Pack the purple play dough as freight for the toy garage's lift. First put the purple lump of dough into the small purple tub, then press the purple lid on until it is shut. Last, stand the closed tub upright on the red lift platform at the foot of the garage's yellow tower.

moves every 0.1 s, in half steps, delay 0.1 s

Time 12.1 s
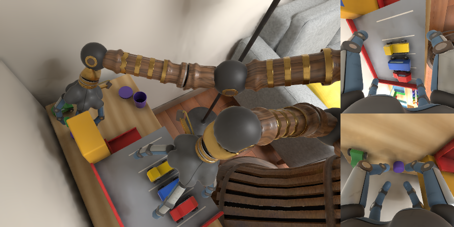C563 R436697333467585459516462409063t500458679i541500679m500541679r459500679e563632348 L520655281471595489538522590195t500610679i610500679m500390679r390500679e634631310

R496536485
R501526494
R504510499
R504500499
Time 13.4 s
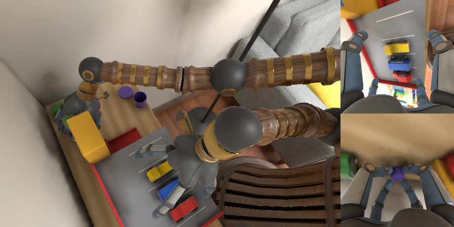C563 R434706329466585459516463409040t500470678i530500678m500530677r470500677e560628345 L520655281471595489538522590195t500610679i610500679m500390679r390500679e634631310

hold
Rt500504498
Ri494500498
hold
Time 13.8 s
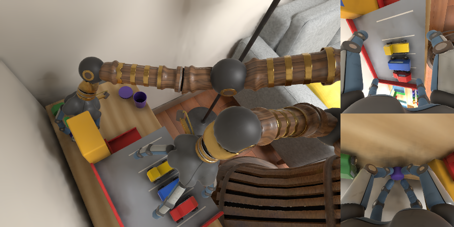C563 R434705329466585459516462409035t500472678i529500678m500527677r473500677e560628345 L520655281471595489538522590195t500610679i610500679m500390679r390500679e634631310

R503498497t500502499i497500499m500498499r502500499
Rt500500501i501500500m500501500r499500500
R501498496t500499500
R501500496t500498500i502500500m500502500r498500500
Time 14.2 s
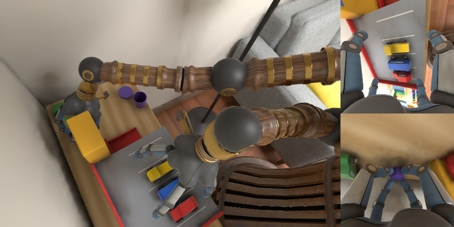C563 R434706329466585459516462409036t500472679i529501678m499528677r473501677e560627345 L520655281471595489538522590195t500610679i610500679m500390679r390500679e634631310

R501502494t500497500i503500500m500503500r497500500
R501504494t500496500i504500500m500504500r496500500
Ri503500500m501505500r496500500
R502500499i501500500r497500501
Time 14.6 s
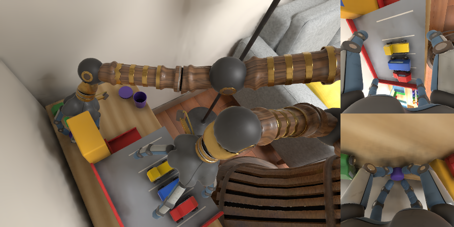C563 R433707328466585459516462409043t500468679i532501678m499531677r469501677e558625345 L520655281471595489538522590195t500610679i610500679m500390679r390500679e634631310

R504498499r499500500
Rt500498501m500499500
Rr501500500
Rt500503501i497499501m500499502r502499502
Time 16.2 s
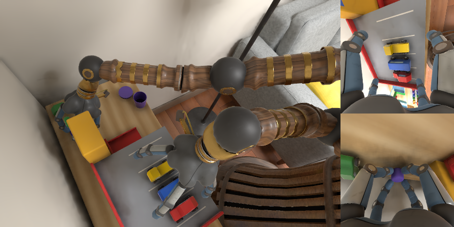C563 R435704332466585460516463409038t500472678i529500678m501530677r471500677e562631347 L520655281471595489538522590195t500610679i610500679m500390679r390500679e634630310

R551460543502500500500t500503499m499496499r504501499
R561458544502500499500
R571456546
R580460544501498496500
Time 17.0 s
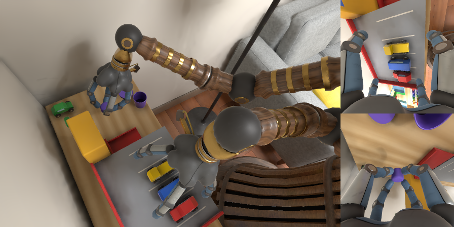C563 R467688352468588464515467407038t500472678i529500678m500530678r471500678e586657355 L520655281471595489538522590195t500610679i610500679m500390679r390500679e634630310

R586480543503500495500
R583488547m499495498
R579492546501498496500
R565498538501498496500
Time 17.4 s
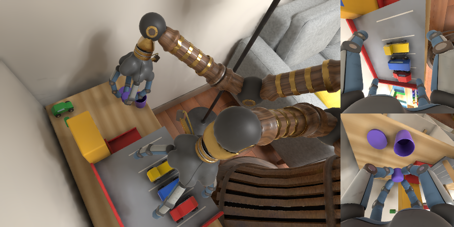C563 R485685362470589465514468406038t500472677i528500678m500530678r471500678e597664357 L520655281471595489538522590195t500610679i610500679m500390679r390500679e634630310

R548498530503498497500
R532498520
R522498511
R511498505
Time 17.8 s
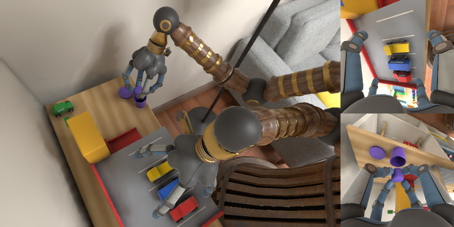C563 R493685367471590466514469406038t500472677i528500678m500530678r471500678e602666358 L520655281471595489538522590195t500610679i610500679m500390679r390500679e633630310

R504498501500500498500
Rt500502499
hold
Ri497499499
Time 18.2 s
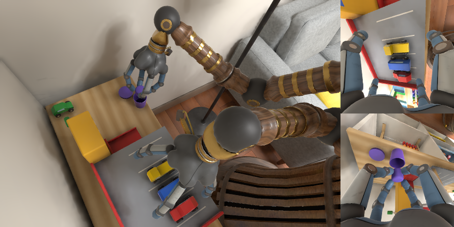C563 R493685368472590466514469406038t500472678i528500678m500530678r471500678e602666358 L520655281471595489538522590195t500610679i610500679m500390679r390500679e633631310

hold
R502500499
R502512499
R500526498
R500530498
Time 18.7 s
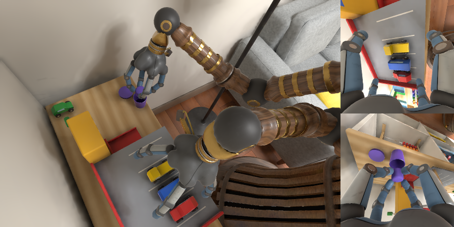C563 R493688368472590466514469406038t500472678i529500678m500530678r471500678e603667358 L520655281471595489538522590195t500610679i610500679m500390679r390500679e634631310

R502526499
R503514497
hold
Rr504500498
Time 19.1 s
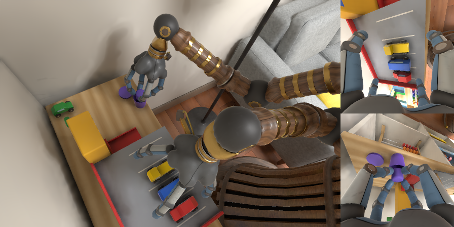C563 R493692368472590466514469406038t500472678i529500678m500530678r471500678e604668357 L520655281471595489538522590195t500610679i610500679m500390679r390500679e633631310

hold
Ri497500499m499496499r503500499
Rt500501500i499500500m500499500r501500500
R500496498t500499500i501500500m500501500r499500500
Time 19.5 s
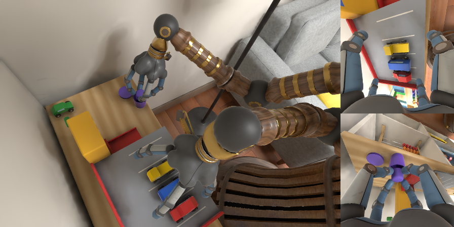C563 R493692368472590466514469406038t500472678i529500678m500530678r471500678e604668357 L520655281471595489538522590195t500610679i610500679m500390679r390500679e633631310

R500492498i501500500m500502500r499501500
R500488498t500498500i502500500m500502500r498501500
R498478501502500499500t500497500i503500500m500503500r497501500
R490472506505500495500t500492500i508500500m500508500r492500500
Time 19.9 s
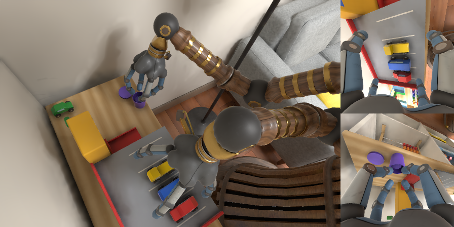C563 R493690368472590467514470406043t500470678i531500678m500532678r469500678e603667358 L520655281471595489538522590195t500610679i610500679m500390679r390500679e633631310

R476486513513500487500t500487501i513500501m500512501r487500501
R460504519523500481500e438456512
R453514526528500478500t500493501e430448510
R453516526528500478500t500497500
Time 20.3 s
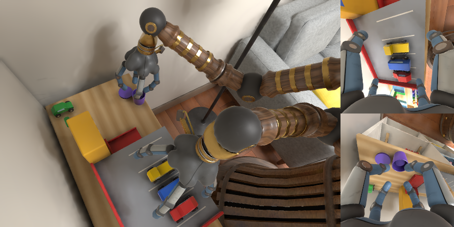C563 R485690373484597480511482402066t500457679i543500679m500543679r457501679e591658360 L520655281471595489538522590195t500610679i610500679m500390679r390500679e633631310

R457514525527500480500
R462510522525500483500
R472506516519500488500
R483504510514500491500
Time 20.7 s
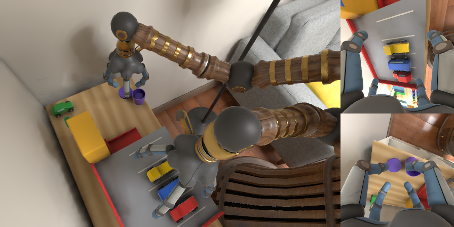C563 R477693379498600497509497400068t500456679i544500679m500544679r456501679e579647362 L520655281471595489538522590195t500610679i610500679m500390679r390500679e634631310

R493502504
hold
R500498498
hold
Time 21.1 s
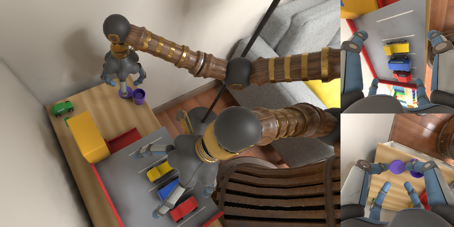C563 R476694380500600500509500400068t500456679i544500679m500544679r456501679e577645362 L520655281471595489538522590195t500610679i610500679m500390679r390500679e634631310

hold
hold
R500506498500494500500
R500516498500488500500
R501526496500482500500
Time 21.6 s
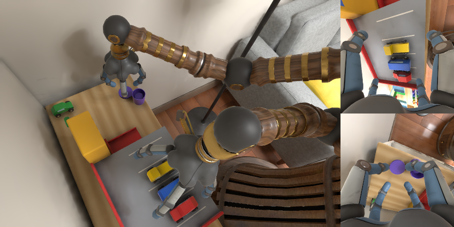C563 R476696380500600500514500401068t500456679i544500679m500544679r456501679e577645362 L520655281471595489538522590195t500610679i610500679m500390679r390500679e634631310

R501534496500478500500
R501542496502482500500
R501546496502490500500
R503540497500496500500
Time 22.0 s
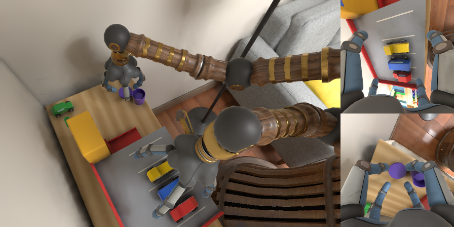C563 R476705379501600500526500403068t500456679i544500679m500544679r456501679e578646362 L520655281471595489538522590195t500610679i610500679m500390679r390500679e634631310

R502526499
R502510499
hold
hold
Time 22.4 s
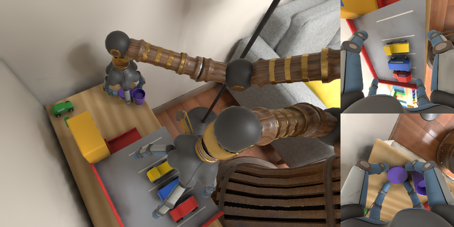C563 R476709379500600500527500404068t500456679i544500679m500544679r456501679e579647362 L520655281471595489538522590195t500610679i610500679m500390679r390500679e634631310

Rt500504500i494500500m500494500r506499500
hold
Rt500504501i494500500
Rt500504501i494500500m500494500r506500500
Rt500505500i499500500m500494500r501500500
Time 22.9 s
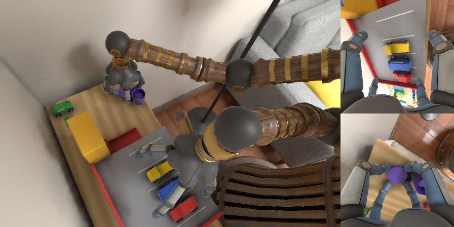C563 R476709379500600500527500404059t500460679i539500680m500539679r461500679e579647362 L520655281471595489538522590195t500610679i610500679m500390679r390500679e634631310

Rt500502499i497500499m500498499r502500499
R500500498t500507497i489500496m500491496r510500496
Rt500512495i481500492m500482492r519501492
Rt500516493i475500489m500476489r524501489
Rt500512495i481500492m500482492r518500492
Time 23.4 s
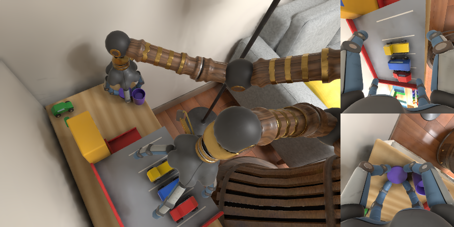C563 R476709379500600500527500404052t500464678i536500679m500535678r464500678e578647362 L520655281471595489538522590195t500610679i610500679m500390679r390500679e634631310

Rt500503499i490500496m500492497r509500497
Rt500503498i489501495m500492496r510501496
Rt500504498i488501495m500491496r511501495
Rt500505498i487501494m500489495r512501495
Ri486501494m500488495r514501495
R502494499t500506497i485501493m500487494r515501494
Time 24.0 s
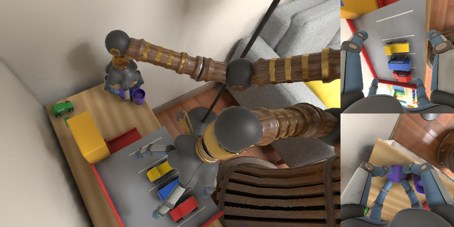C563 R476708379500600500527500404043t500468676i533500678m500532677r467499677e578647362 L520655281471595489538522590195t500610679i610500679m500390679r390500679e633631310

R502476499t500507497i484500493m500486494r516501493
R502446499t500508496i483500492m500485493r517501492
R502418499t500509496i481500491m500484492r518501491
R513414491500506500500
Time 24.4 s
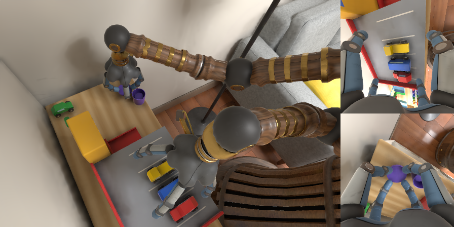C563 R476698379500600500527500404043t500468677i533500678m500531677r467499678e578646363 L520655281471595489538522590195t500610679i610500679m500390679r390500679e634631310

R532430479500516500500
R543456473500520498500
R541480475500518498500
R534494479500518498500
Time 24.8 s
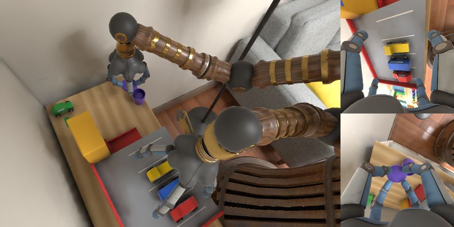C563 R483688375499600501514501401043t500468677i533500678m500531677r467498678e582651361 L520655281471595489538522590195t500610679i610500679m500390679r390500679e634631310

R531500481499518498500e522510522
R529498480499514498500e527500552
R531500483500514498500e526498554
R522500487498510500500e516498535
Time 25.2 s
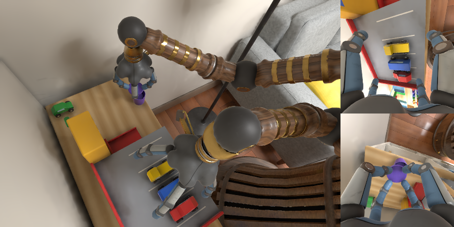C563 R490688371500600501502501400043t500468677i533500678m500531677r467498678e588653368 L520655281471595489538522590195t500610679i610500679m500390679r390500679e634630310

R510500492
hold
hold
hold
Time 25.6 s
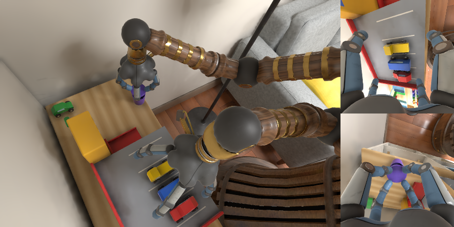C563 R491688370500600500501500400043t500468677i533500678m500531677r467498678e589653370 L520655281471595489538522590195t500610679i610500679m500390679r390500679e634630310

hold
R502506499
R503514497
R503520497
R502518499
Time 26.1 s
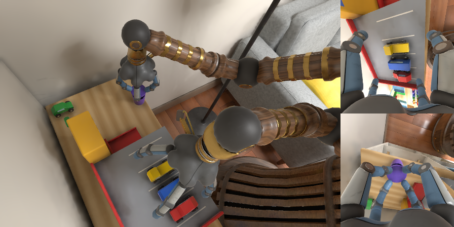C563 R491690370500600500501500400043t500468677i533500678m500531677r467498678e590654369 L520655281471595489538522590195t500610679i610500679m500390679r390500679e634631310

R502516499
R500512498
R500510498
R500508498
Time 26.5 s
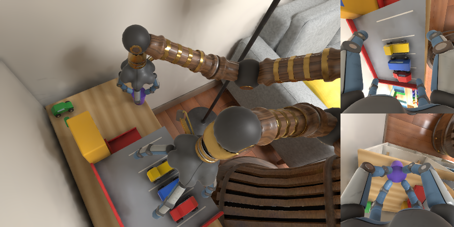C563 R491694370500600500501500400043t500468677i533500678m500531677r467498678e591655369 L520655281471595489538522590195t500610679i610500679m500390679r390500679e634630310

R503510497
R503512497
R503518497
R502524499
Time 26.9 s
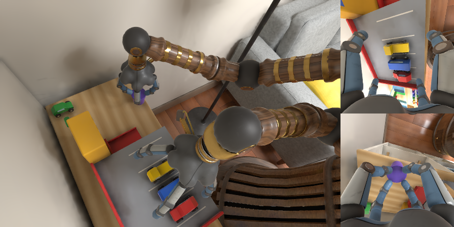C563 R491696370500600500501500400043t500468677i533500677m500531677r467498677e591655369 L520655281471595489538522590195t500610679i610500679m500390679r390500679e634630310

R502530499
R500536498
hold
R503536497
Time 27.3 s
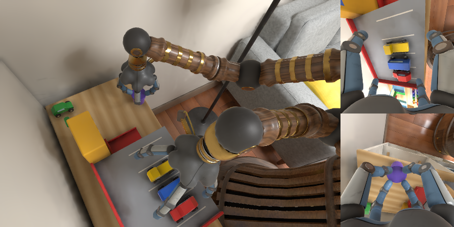C563 R491696370500600500501500400043t500469676i533500677m500531677r467499677e591655369 L521655280471595489538522590195t500610679i610500679m500390679r390500679e633630309

hold
hold
R503514497
R501492494
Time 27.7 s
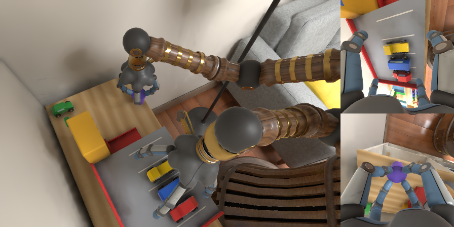C563 R491696370500600500501500400043t500468676i533500677m500531676r467499677e591655369 L520655280471595489538522590195t500610679i610500679m500390679r390500679e633631310

R499466479499506498500
R496442458497512497500e475476502
R492452432495518497500e469472501
R489480419493522494500e468476488
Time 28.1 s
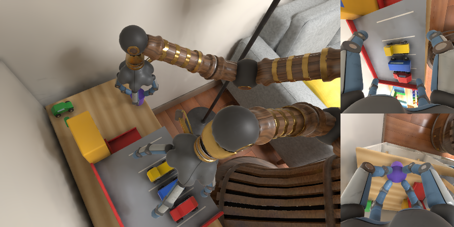C563 R490689364502600498494498400043t500468677i533500677m500531677r467498677e586652369 L520655281471595489538522590195t500610679i610500679m500390679r390500679e633631310

R487496425491520494500e470482478 L500500498
R489498444493516494500e478488480
R493500461495512497500 L500500498
R496498472496508499500
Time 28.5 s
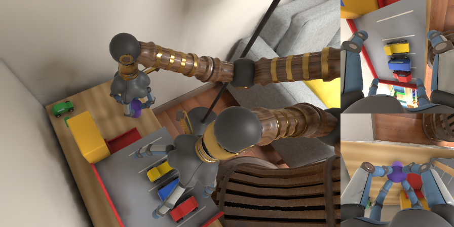C563 R487688350506600493480494402043t500468677i533500677m500531677r467498677e582649364 L520655281471595489538522590195t500610679i610500679m500390679r390500679e633631310

R500496484
hold
R500498498
hold
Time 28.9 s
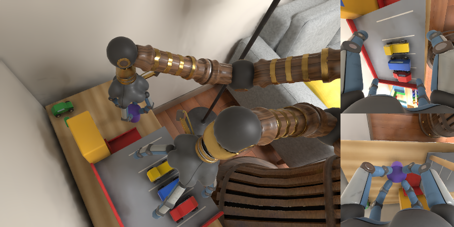C563 R487688347506599492478493403043t500468677i533500677m500531677r467498677e582649363 L520655281471595489538522590195t500610679i610500679m500390679r390500679e634631310

hold
hold
R498498481
R497498462
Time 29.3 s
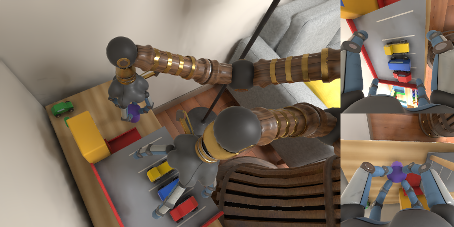C563 R486688346506599491478493403043t500468677i533500677m500531677r467498677e581649363 L520655281471595489538522590195t500610679i610500679m500390679r390500679e633631310

R495498443
R494498433
R493500426
R495504429
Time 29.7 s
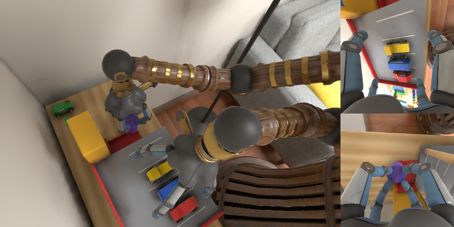C563 R485688332506599492478493403043t500468677i533500677m500531677r467498677e579649357 L520655281471595489538522590195t500610679i610500679m500390679r390500679e634631310

R498512442503500503500
R500522457505500503500
R502524476505500503500
R503520488503500503500
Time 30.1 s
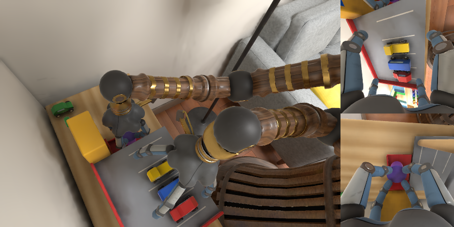C563 R484693323504600495478496403043t500468677i533500677m500531677r467498677e578650352 L520655281471595489538522590195t500610679i610500679m500390679r390500679e634631310

R503510497
hold
R500504498
hold
hold
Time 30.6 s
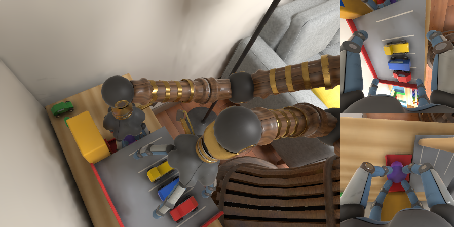C563 R484694323503600496478497403043t500468677i533500677m500531677r467498677e579651352 L520655281471595489538522590195t500610679i610500679m500390679r390500679e634631310

Rt500505498i488500495m500490496r512502495
Rt500496501i499500499m500502500r501502500
Rt500491502i508500501m500510502r492501502
Rt500489503i509500502m500511502r491501502
Rt500488503i510500502r489501502
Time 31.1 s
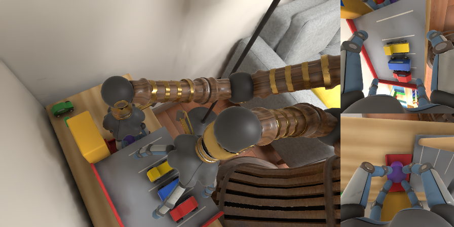C563 R484694323503600496478497403050t500465677i536500677m500535677r465499677e579651352 L520655281471595489538522590195t500610679i610500679m500390679r390500679e633631310

Rt500491502i507500501r494501501
R502502499i502500500r499501500
R502500499t500497501i499500500r501500500
R502498499t500499501
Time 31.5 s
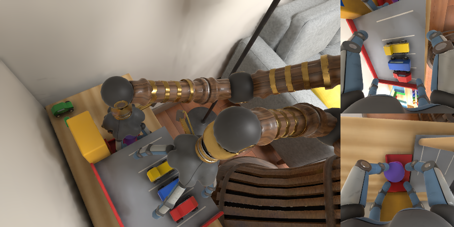C563 R484694323503600496478497403067t500455679i544500679m500542679r457500679e579651352 L520655281471595489538522590195t500610679i610500679m500390679r390500679e633631310

R502494499t500501500
R500482500496500499500t500502500
R498470508t500503500
R494464532496500501500t500503499
